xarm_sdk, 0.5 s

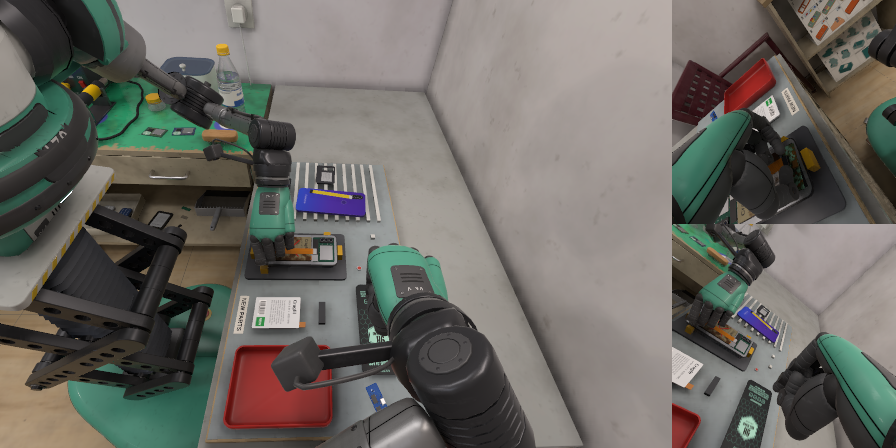R 533 -145 181, 0 26 -97, 1 97 26, 0, tips 21 44 81, 18 47 124, 6 44 74, -10 40 66, -22 38 60. L 363 22 38, 0 -3 -100, -1 100 -3, 7, tips 17 -31 106, 18 -62 108, 6 -43 74, -10 -40 66, -21 -39 60. Base. Camera 457 -335 538, 6 65 -75, 100 -2 6
right.set_servo_cartesian([533.3, -145.0, 181.0, 165.0, -0.3, 179.4])
right.set_gripper_position(0)
right.move_thumb(20.8, 44.2, 80.6)
right.move_index(17.6, 47.2, 124.4)
right.move_middle(6.1, 43.8, 74.2)
right.move_ring(-9.8, 40.0, 66.1)
right.move_little(-22.3, 38.4, 59.5)
left.set_servo_cartesian([363.3, 21.7, 37.9, -178.3, -0.2, -179.5])
left.set_gripper_position(58)
left.move_thumb(17.2, -31.4, 106.3)
left.move_index(17.9, -62.5, 108.2)
left.move_middle(6.4, -43.4, 73.9)
left.move_ring(-10.1, -40.4, 66.2)
left.move_little(-21.1, -39.3, 59.9)
base.move(0.0, 0.0, 0.0)

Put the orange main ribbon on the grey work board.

right.set_servo_cartesian([533.3, -145.1, 180.9, 165.0, -0.3, 179.4])
right.move_thumb(20.8, 44.3, 80.6)
right.move_index(17.5, 47.9, 124.9)
right.move_middle(6.2, 43.7, 73.8)
right.move_ring(-10.2, 39.8, 66.4)
left.set_servo_cartesian([362.5, 22.0, 33.6, -178.3, -0.2, -179.5])
left.set_gripper_position(0)
left.move_thumb(17.1, -36.0, 106.3)
left.move_index(17.9, -57.5, 108.0)
left.move_middle(6.4, -43.5, 74.1)
left.move_ring(-10.2, -40.5, 66.2)
left.move_little(-20.7, -39.3, 60.0)
base.move(0.1, 0.1, 0.0)
